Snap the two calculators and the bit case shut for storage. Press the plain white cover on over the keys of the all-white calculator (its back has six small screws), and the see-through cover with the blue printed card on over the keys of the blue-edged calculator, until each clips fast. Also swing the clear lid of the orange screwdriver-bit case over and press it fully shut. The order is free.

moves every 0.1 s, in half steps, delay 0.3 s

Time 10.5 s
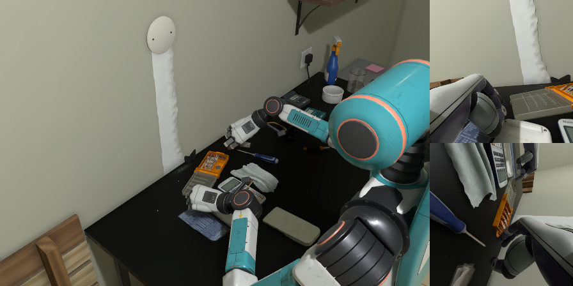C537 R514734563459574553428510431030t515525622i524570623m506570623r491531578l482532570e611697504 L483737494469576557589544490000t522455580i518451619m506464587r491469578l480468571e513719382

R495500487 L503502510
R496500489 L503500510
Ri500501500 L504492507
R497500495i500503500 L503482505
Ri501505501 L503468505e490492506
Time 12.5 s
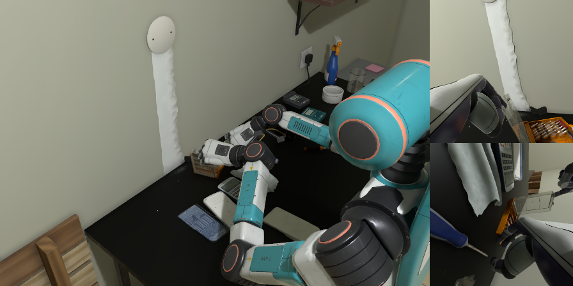C537 R514735560460572556429514431033t515525622i524574623m506570623r491531578l482532570e612698504 L494708520469576557589544490000t522455580i518450619m506464587r491469578l480468571e515704412

R507458521i499495500 L524518558e515446551
R507452517i499493500 L523524556e524448551
R504452511 L523530553e531452551
R503458505 L523526545i500499500e535456545
R503476501 L521508513e508472518
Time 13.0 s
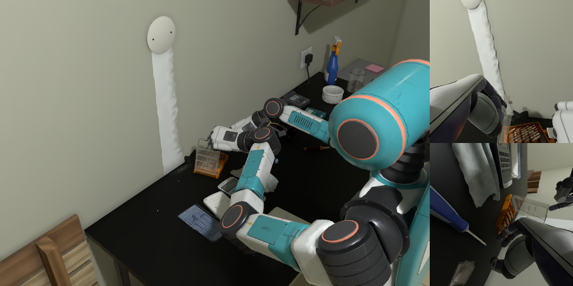C537 R516730564461572557429515432033t515525622i525575623m506570623r491531578l482532570e612694506 L500710535469576557589544490000t522455580i518451619m506464587r491469578l480468571e518689426

R501490502 L519490478498502501500e467486491
L505494444489510501500e428496462
L491506427480518502500e412504442
L482512419476522502500e417512430
L481514417474524503500e424514426
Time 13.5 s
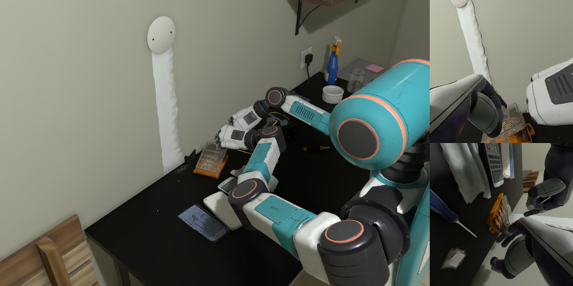C537 R516723566461573556429515432031t515525622i524571623m506570623r491531578l482532570e612692508 L505713536470578555588545486000t522455580i518450619m506464587r491469578l480468571e514683428

L478516421474524503500
R500500500 L478520421472524504500
R502498499 L480516420472526504500
L480516420474526503500e442482430
L478516421474524503500e447476431
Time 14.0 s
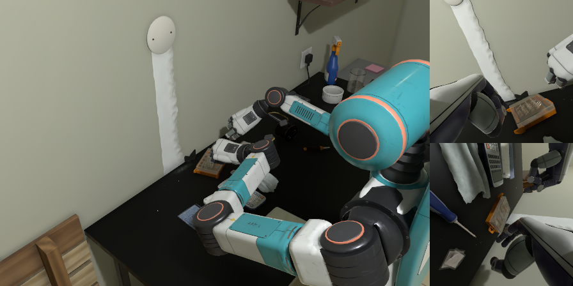C537 R516723566461573556429515432031t515525622i524571623m506570623r491531578l482532570e612692508 L501718517477587544582542461000t522455580i518450619m506464587r491469578l480468571e494685409

L478516421474524503500e454476432
R499498498 L478516421474524503500e459476431
L478516421474524503500e463474431
L479516422474524503500e467472434
L481516421474524503500e473474435
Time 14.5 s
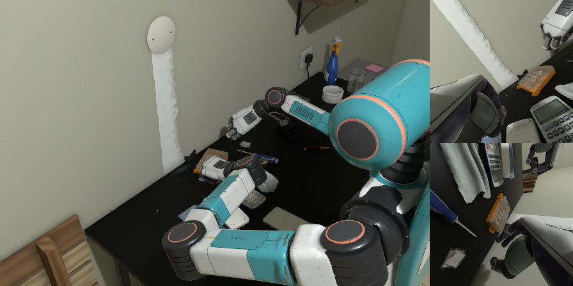C537 R516723566461573557429515432031t515525622i524571623m506570623r491531578l482532570e612692508 L495723494481595526568532434000t522455580i518450619m506464587r491469578l480468571e481679390

L481518421474522503500e476472438
L481516426475522505500e478466441
L484514440480518502500
L490508458487512501500
L493504476491508500500
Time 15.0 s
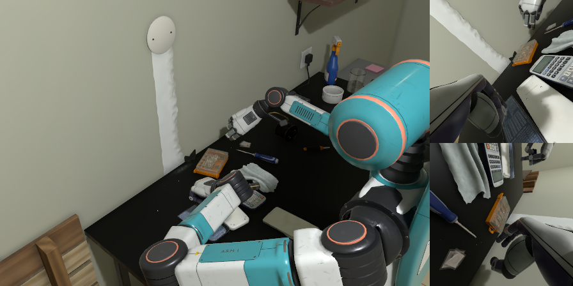C537 R516723566461573557429515432031t515525622i524571623m506570623r491531578l482532570e612692508 L489728470481598506549514414000t522455580i518450619m506464587r491469578l480468571e473672373

L498502492
L499500498
hold
hold
hold
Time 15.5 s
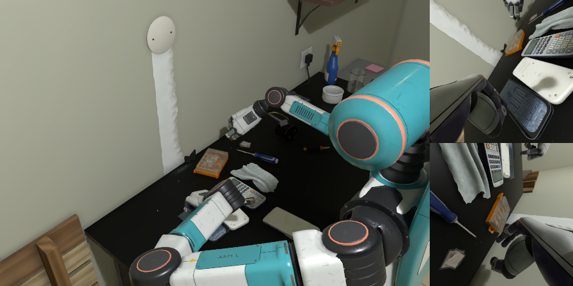C537 R516723566461573557429515432031t515525622i524571623m506570623r491531578l482532570e612692508 L488730464481598500543508410000t522455580i518450619m506464587r491469578l480468571e472669368

R467504478489500504500 L500512500
R434510457480498509500 L500524500
R430516454480498509500 L498532501
R451518466485500506500 L497530499
R476520482492500502500 L495524496501500502500
R492526493 L489520488
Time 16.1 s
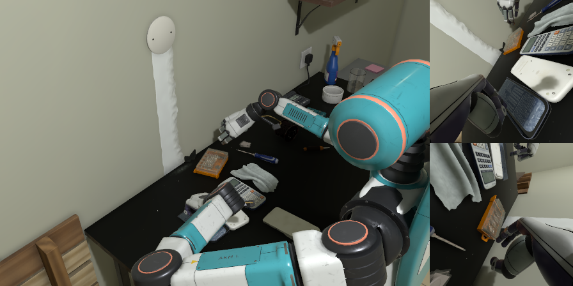C537 R505725559457576548429504430031t515525622i524570623m506570623r491531578l482532570e604693505 L487734464481598500543508410000t522455580i518450619m506464587r491469578l480468571e473672368

R499522498 L478512478
R502516499 L469502469
R502514499500500500500 L464498465e493482460
R502518499 L468496468
Ri500501500 L481480483
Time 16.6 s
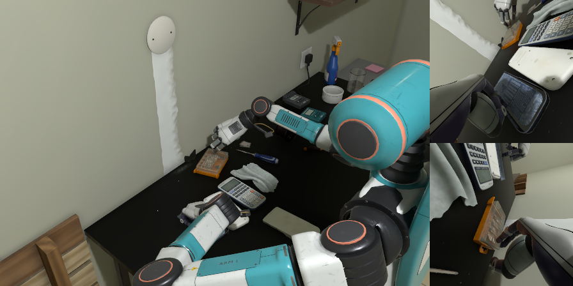C537 R502730556455577545429500430030t515525622i523570623m506570623r491531578l482532570e601694504 L482738459480598500543509410000t522455580i518450619m506464587r491469578l480468571e473673362

R501518502 L495466496
R501518502i501502500 L498458501498508501500
Ri502502500 L494458501498516504500
R501508502 L492468498498522504500
R503496501t500498500i503505500m500502500 L491478496498528504500
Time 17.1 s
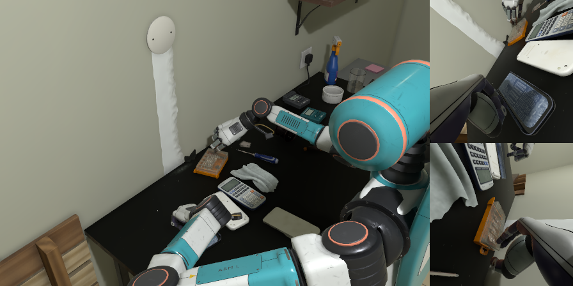C537 R502730556455577544429499430030t515525622i522569623m506570623r491531578l482532570e601695503 L478732455480598501541509409000t522455580i518450619m506464587r491469578l480468571e472668356

R509478495t500495500i503509500m500505500 L488482495498530505500
R514460485t500492500i503513500m500508500 L489482493500530504500e498468480
R522446469499500498500t500490500i500511500m500510500 L491480492500530504500e498466480
R521450451495502496500t500488500i499509500m500511500 L489480493498530505500
R512476429488504491500t500488500i498506500m500512500 L487484493498530504500
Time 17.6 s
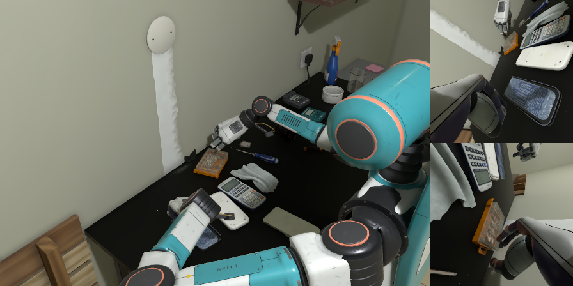C537 R504726555456578545429500430040t515521622i525577623m506575623r491531578l482532570e604695504 L476726455476597505516509402000t522455580i518450619m506464587r491469578l480468571e471660351

R504498410484506488500t500488500i499507500m500512500 L486484492498530504500
R502508402483506487500t500488500i499510499m500512500 L488482491498530504500
R504510401483506487500t500491500i500510499m500509500 L489482493498530505500
R504512401483506487500 L490484494498530505500
R507512402483506487500 L492484493498530504500
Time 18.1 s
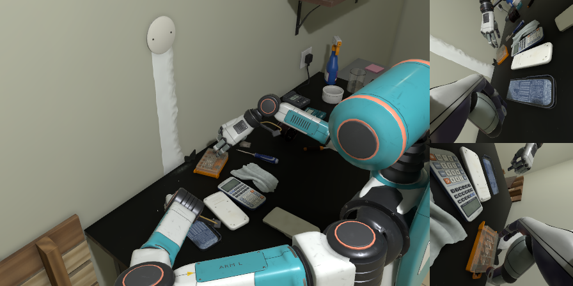C537 R507721534465585538426499433073t515503622i524590623m506592623r491531578l482532570e611698503 L472721453474596510487507401000t522455580i518450619m506464587r491469578l480468571e470652347

R507510402483506487500 L490482494498530504500
R505510403483506487500 L487482493498530505500
R505512403483506487500 L487482493498530505500
R505512403483506487500 L489482493498530505500
R505510403483506487500 L490482494498532505500
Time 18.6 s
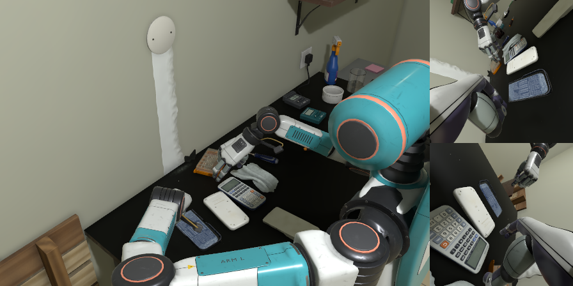C537 R509724507478594526422499438085t515498622i524597621m507597623r491531578l482532570e612703499 L469716451473595516460504408000t522455580i518450619m506464587r491469578l480468571e470646345

R504510406484506488500 L490484494498530505500e499498503
R503508425488506491500 L493488495498524504500
R503506448491504492500 L495490496498518504500
R502504471 L496494498
hold
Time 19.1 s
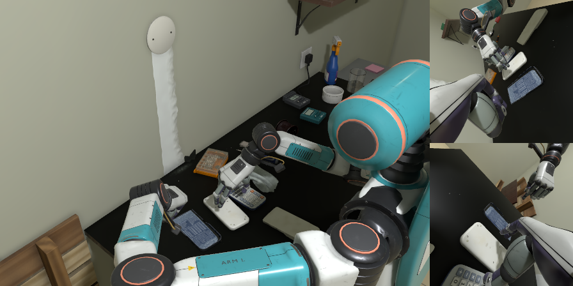C537 R510728482490599514418500443085t515498622i524597621m507598623r491531578l482532570e609709493 L466712450474594522437501422000t522455580i518450619m506464587r491469578l480468571e470646345

L500500500500500500500
hold
R502498499
R502498499 L502498499
hold
Lt499500504i499492502m500498503
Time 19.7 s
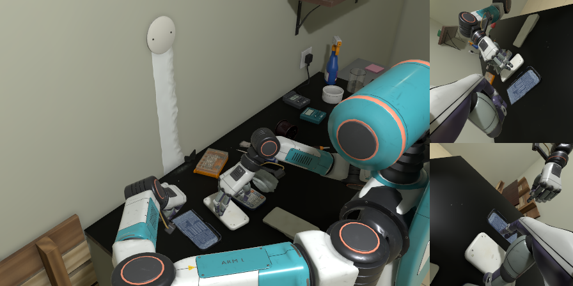C537 R511728478492599512418500443085t515498622i524597621m507598623r491531578l482532570e608710492 L466712450474594523434500425000t522455580i518450619m506464587r491469578l480468571e470646345

Lt497510526i498475504m499488518
Lt495534541i502460503m498461535l501500500
Lt494552536i504457498m499440532
Lt496544519i506470496m501444518
R500500500 L500500500t498526504i505484497l501500500
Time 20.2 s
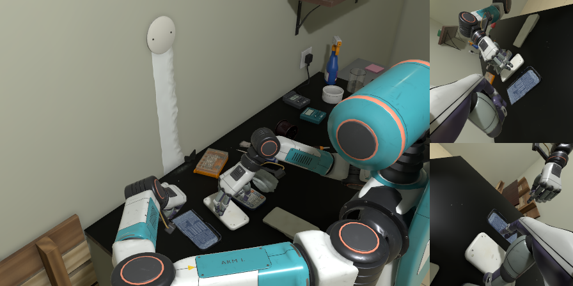C537 R511728478492599512418500443085t515498622i524597621m507598623r491531578l482532570e608710492 L466712450474594522434500425000t520457594i516436623m505458597r491469578l480468571e471646345

R501500502 L501500502t499512499i503493498m502485499
Li502497499m501495500
R500502500
R499524498
R498544497
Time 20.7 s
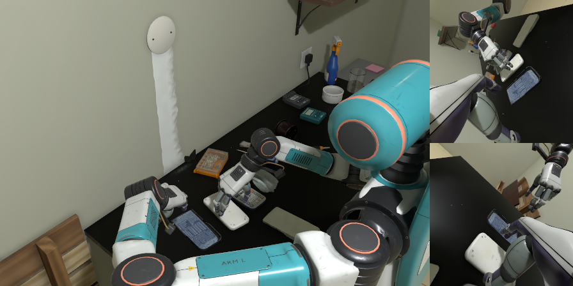C537 R511728478492599512417500443085t515498622i524597621m507598623r491531578l482532570e608710492 L466711450474594523434500425093t515508622i523397619m506396623r491469578l481468571e471646345

R498540497
R499524498
R502518499
R502516499 L500498500
R500510500
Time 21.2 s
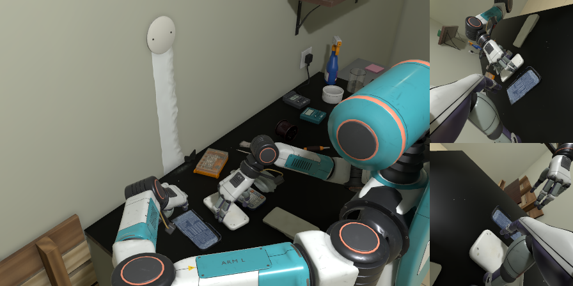C537 R510736478492599512418500443085t515498622i524597621m507598623r491531578l482532570e610712490 L466712450474594523434500425093t515510622i524396619m506395623r491469578l481468571e470646345

hold
hold
hold
hold
Rt500501500i500498501m500499500
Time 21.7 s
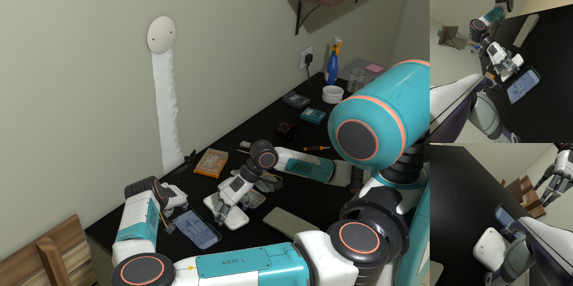C537 R510739478492599512418500443084t515498622i524597621m507597623r491531578l482532570e610713489 L466711450474594523434500425093t515510622i524396619m506395623r491469578l481468571e470646345

Rt500504500i500495501m500495500
hold
Rt500504500i500496501m500495500
Rt500504500i500497501m500495500
Ri500494501m500495500
Rt500499500i500497501m500495500
Rt500511500i499496501m500495500r500500499l501500499
Rt501526498i499491501m500490499r500499496l501499496
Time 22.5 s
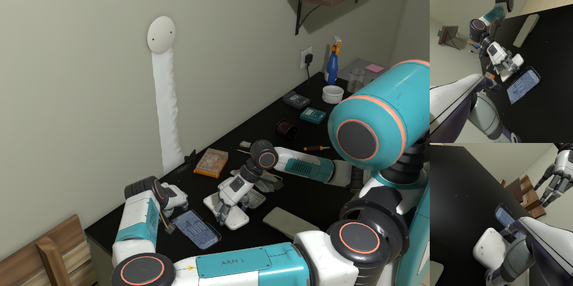C537 R510739478492599512418500443074t515502622i524591623m506591623r491531578l482532570e610713489 L466711450474594523434500425093t515510622i524396619m506395623r491469578l481468571e470646345

Rt502537495i499486501m499485498l502499496
Ri499485501m499484498r500499496l502499496
Rt502536494i499482501m499481497r500499496l502500496
R502498499r500499496l501499496 Lt500497501i500501501m500502500
R502488499r500499496l501499496 L504496502504502495500t500494501i500504502m500505500
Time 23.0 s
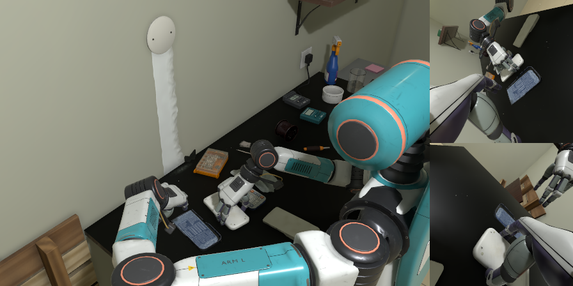C537 R510739478492599512418500443070t515504622i523590623m506590623r492530575l483531566e610713489 L466711450474594523434500425093t515510622i524396619m506395623r491469578l481468571e470646345

R502474499m500481497r500499496l500499496 L507492508510502490500t500494500
R498458501498500501500 L505492513515502482500t500498500i500501500m500501500
R497448499497500502500r500499496l500500498 L506490515519502478500t500492501i500504501m500504500r500501499l501500499
R497450502493498508500r500499496l501501498 L506488515521504477500t500499500i500501501m500501500r500501500l501500500
R497456502488496516500 L507486517521504477500t500494501i500503501m500503501r500500499l501500499
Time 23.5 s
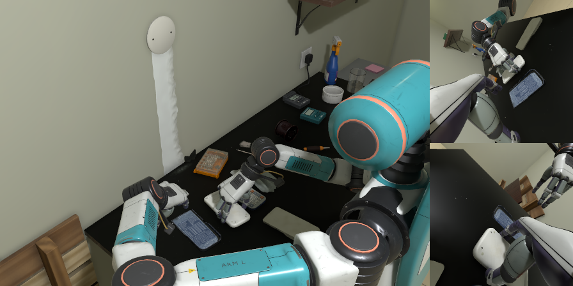C537 R511734478492599511417500444070t515504623i523589623m506589623r492529569l483530560e609711490 L467710452481594529433510426090t515504622i524400620m506399623r491469578l481468571e471649345

R498464504482496522500r500500496l500501498 L510486517521504477500t501486500i500506501m500507500r500501497l502500497
R497470506477496524500 L511488519523502476500t500501500i500499500m500500499r500499500l501500500
R498474508475496528500 L511488519523504476500t500506499i500498500m500498499
R497474506475496528500 L511488519522504478500r500499502
R496474505475496528500 L511488519522502478500e510554510
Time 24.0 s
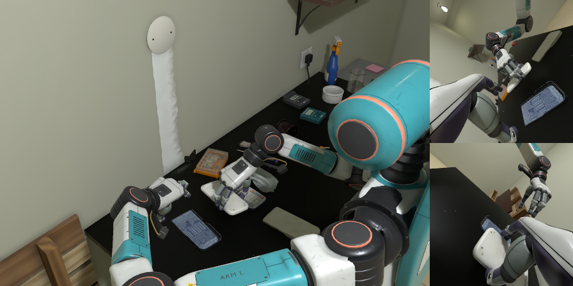C537 R509723478477597498421480442070t515504623i523589623m506589623r492528565l483531556e612711491 L470707457503588548437539433073t515494623i524405622m506405623r491469576l482468568e472659344

R494472506475496528500 L508490518521502477500e514562513
R494474506476496527500 L508492518523504476500e516562516
R494476506476496527500 L511490519523504476500e516558521
R495476503475496528500 L511490519521504477500e519558521
R496474505475496528500 L511490519521504477500e523560524
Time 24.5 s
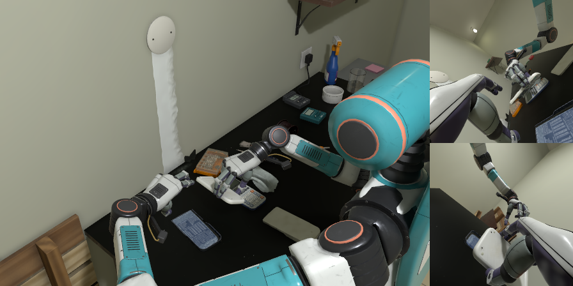C537 R507715479453585474433447448070t515504623i523589623m506589623r492528565l483531556e616715486 L473703463523573564446565446087t515504622i524401621m506401623r492468578l482468570e475674347

R494476506476496527500 L511490519521502477500e525560527
R493474504477496529500 L511490519521502477500e527558531
R492476502476496530500 L511490519523504476500e530556536
R493478504475496528500 L511492519523504476500e532554540
R493476504476496527500 L512490521521504477500e535552542
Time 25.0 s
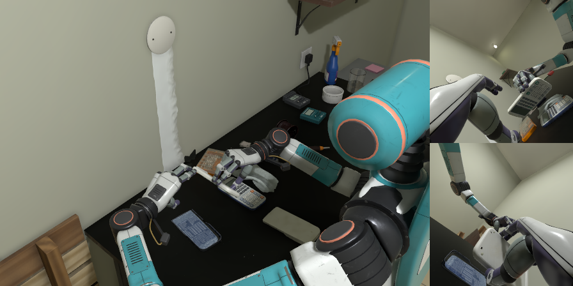C537 R504707480435561455452421461070t515504623i523589623m506589623r492528565l483531556e613720478 L476700469539552576461584462087t515504622i524401621m506401623r492468578l482468570e481689354

R492476502476494527500 L512490521521504477500e537550546
R492476502476494527500e470504483 L512492521521502477500e539546549
R490476503475496528500e479498496 L512492521521502477500e542542550
R492476502475496528500e480496497 L514490520521504477500e542538554
R493478504476496527500 L512490521521504477500e542532554
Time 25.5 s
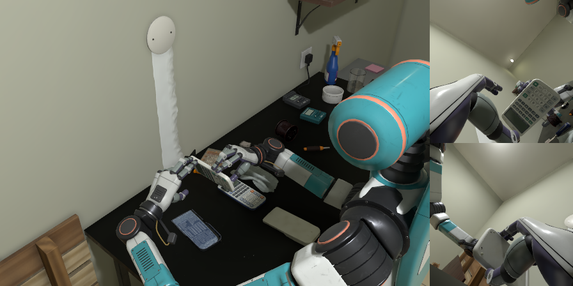C537 R502699481425527440480404483070t515504623i523589623m506589623r492528565l483531556e605723471 L480696475551522583483597484087t515504622i524401621m506401623r492468578l482468570e490703366

R494482501482496522500 L510494517517502481500e535524545
R495486498488498516500 L509494511512502489500e525514532
R497492499493500508500 L506496506506502494500e516508521
R500496500 L502498503e511506512
Le506504506
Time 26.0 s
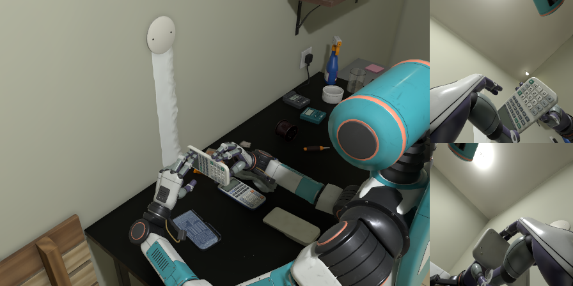C537 R500694481424501435500400499070t515504623i523589623m506589623r492528565l483531556e598723468 L482694479556501583499600500087t515504622i524401621m506401623r492468578l482468570e500711378

R501500502
hold
hold
R501498497
hold
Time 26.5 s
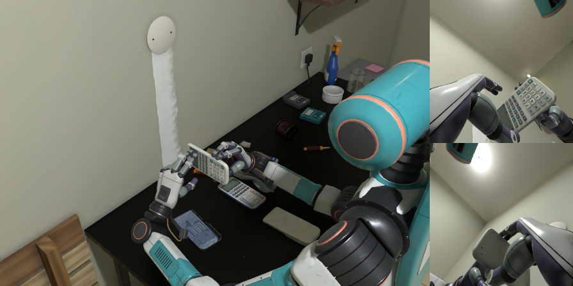C537 R500694481424500435500400500070t515504623i523589623m506589623r492528565l483531556e598723467 L482694480556500583500600500087t515504622i524401621m506401623r492468578l482468570e501711380

L509500508502502499500
L525502527502504499500e520504535
L531502535500504500500e529508543
L525500527e522508531
Rt501536493r500501498l501500501 L513498515e512504516
L506498506500500500500
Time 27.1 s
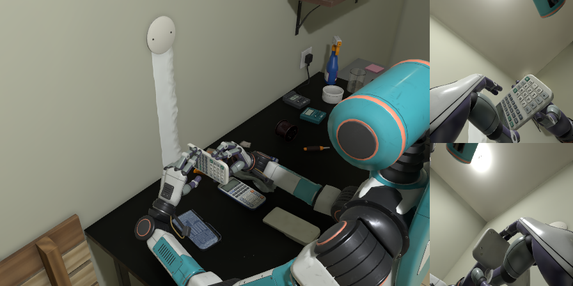C537 R500694481424500435500400500070t515504623i523589623m506589623r492528565l483531556e598723467 L486694484558500582500600500087t515504622i524401621m506401623r492468578l482468570e505712385

hold
hold
Lt500497500i500503501m500504500
Lt500496500i500505501m500506500
Lt500496500
Lt500496500i500504501m500506500
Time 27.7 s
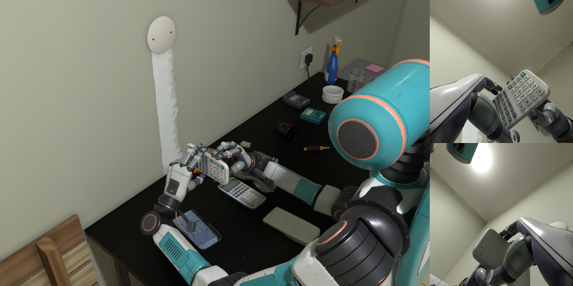C537 R500694481424500435500400500070t515504623i523589623m506589623r492529564l483531556e598723467 L488694486558500582500600500087t515504622i524402621m506401623r492468578l482468570e507713387

Lt500496500i500503501m500506500
Lt500496500i500505501
Lt500498500m500501500
Lt500494500i500502500m500503500r500500499
Lt501480499i499507501m500510499r500501496l501500498
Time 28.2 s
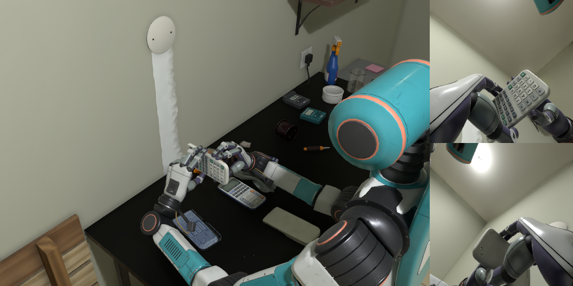C537 R500694481424500435500400500070t515504623i523589623m506589623r492529564l483531556e598723467 L488694486558500582500600500075t515498622i524408622m506409623r492468578l482468570e507713387

Lt502468496i499514501m500517498l502501496
Lt502466496i499517502m500519498r500501496
Lt502464494i499519501m499522497r500501496l502501496
Rt500519499i500492501m500491500r500500499 Li499519501r500501496l501501496
Rt500501500i500501500m500501500r500499500l500500499 Lm499520497r500501496l501501496
Rt500499500r499500500l500500499 Lr500501496l501501496
Ri500501500m500501500r500501500l500500501 Lr500501496l501500497
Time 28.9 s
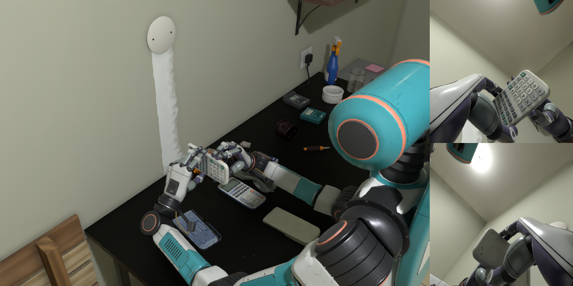C537 R500694481424500435500400500070t515504623i523589623m506589623r492529564l483531556e598723467 L488694486558500582500600500071t515496622i524410623m506411623r492470573l483469564e507713387

Rt500501500i500501500m500501500r500501500l500500501
R502498499t500501500i500501500 L502498499t502463493r500501496l500499498
Rt500496500i500505499m500505500l500500501
R497500499t500492499i500508498m500508500r500500503l500499505 Lr500500496l500499498
Rt500490499i500509498m500509500l500500509 L499498498
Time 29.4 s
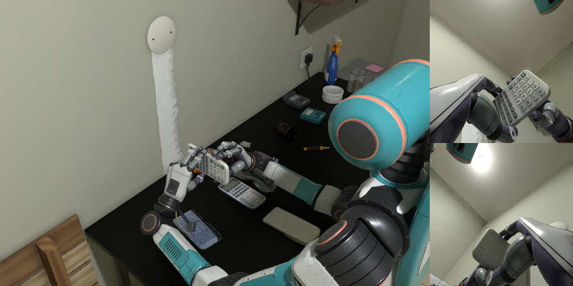C537 R500694481424500435500400500075t515501622i524591623m506591623r492529565l483531556e598723467 L489694486558500581500600500071t515496623i524410623m506411623r492471569l484470560e507713387

Rt500495500r499501510l500501510 Lr500500497
Rt500499500i500502499l500501506
Rr499501506l500501505
R511498507r500501503 L495498491
R525498525t500501500r500501503 L483500478
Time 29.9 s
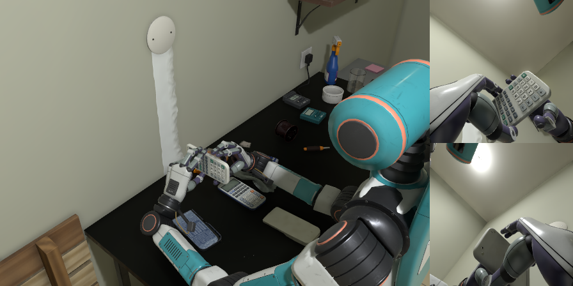C537 R499694481424500435500400500093t515492622i524600620m506600623r492530572l482531565e597723467 L488694486558500582500600500070t515496623i524410623m506411623r492471565l483469557e507713387

R539502536502500496500l500501502 L481504474494502506500
R546506533508500491500l500501503 L493510483486502515500e488500479
R549510518515498487500 L506514494481500522500e490500478
R544512500523498480500 L513518499477500524500e485496474
R539514487526498476500 L513516499475500525500
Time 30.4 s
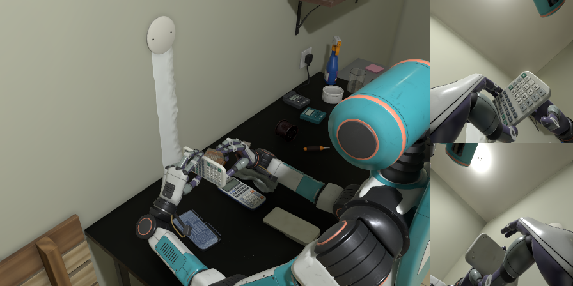C537 R505694487424503435498400498091t515494622i524600620m506601623r492531578l482532569e603723471 L485695482558504581497600497070t515496623i524410623m506411623r492471565l483469557e504712384

R538516481526498474500 L514518501475500525500
R539516483526498474500 L515518503475500525500
R537516484527498475500e562482532 L515516503475502525500
R536518482527498475500e559478531 L515518503475502525500
R536518482527498475500e555476529 L515518503475500525500
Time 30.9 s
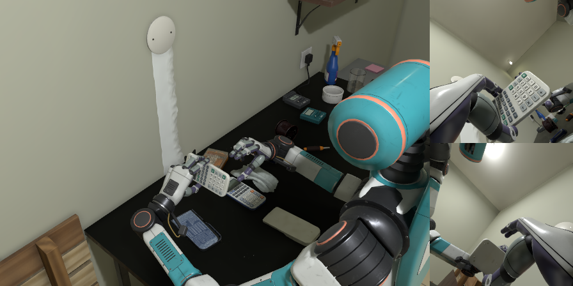C537 R518700485429536439475407474091t515494622i524600620m506601623r491531579l482532570e619721478 L489702482553538576472592473070t515496623i524410623m506411623r492471565l483469557e499710377

R536518482526498476500e552474528 L515518503475500525500
R538518481525498475500e551472529 L515518503475500525500
R536518482526500474500 L516518505475502525500
R536516482527498475500 L516518505475502525500t501463493m500520497r500500498
R535518480527498475500 L516518505475500525500
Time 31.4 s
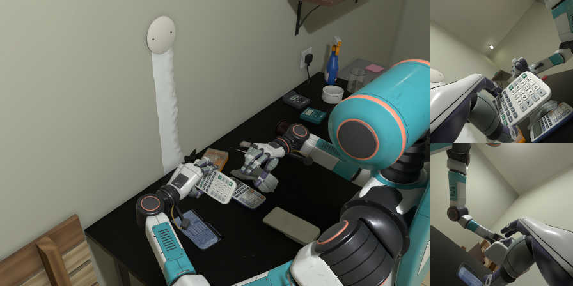C537 R528706481442565451455425452091t515494622i524600620m506601623r491531579l482532570e635714486 L492709483541566563451574454070t515496623i524410623m506411623r492471565l483469557e493705372

R535518480526498474500 L518518504475500525500
R537518479526498474500 L518518504475500525500
R535518480527498475500 L516520505475500525500
R534520483527498475500 L517520506475502525500
R536520482527500475500 L519520505475502525500e483466526
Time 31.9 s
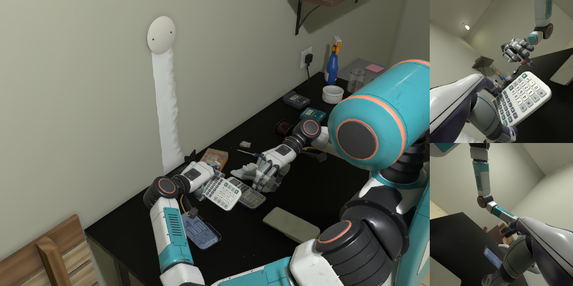C537 R537712476460586468442449436091t515494622i524600620m506601623r491531579l482532570e644705494 L496714483525585546437551441070t515496623i524411623m506411623r492472564l483469557e487698373

R535520480526500474500 L520520507475502525500
R534520479525498475500 L517520506475500525500
R536526478524498477500 L516526505477500524500
R538536474521498481500 L514536501480500521500
R535540473514498488500 L512542500486500515500
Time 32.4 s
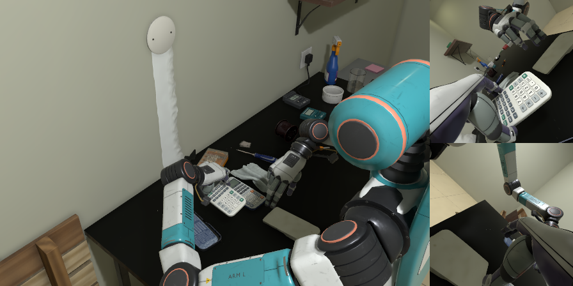C537 R547718472482598492434482427091t515494622i524600620m506601623r491531579l482532570e647698499 L500721485503597525428519433070t515496623i524411623m507411623r492472564l483469557e483690380

R530538476506500494500 L504544500
R520530482 L502536499
R510516490 L500518500
L500504500
hold
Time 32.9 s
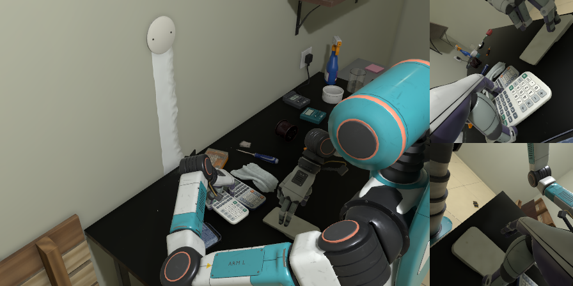C537 R557728467494600505433500425091t515494622i524600620m506601623r491531579l482532570e651697497 L502732485489599511427500432070t515496623i524411623m507411623r492472564l483469557e485691385

hold
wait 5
Lt503463493i498517501
hold
hold
hold
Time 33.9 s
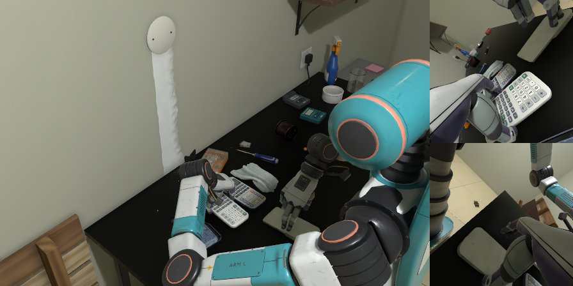C537 R557729466494600505434500425091t515494622i524600620m506601623r491531579l482532570e652697497 L502733485490599512427500432070t515496623i524410623m507411623r492472564l483469557e485691385

L502498499
hold
hold
hold
hold
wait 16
